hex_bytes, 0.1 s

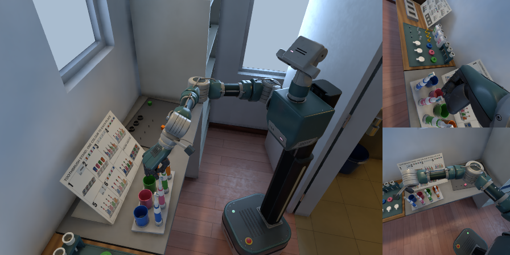R -109 749 564, 1 100 1, -82 1 -57, 0, tips 21 44 81, 17 47 124, 6 43 74, -10 40 67, -22 38 60. Base. Camera 1002, 2 66 75, 100 -2 0

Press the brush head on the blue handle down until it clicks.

88C874804800800800FFF800800800800800800800800800800800800800800800800800800
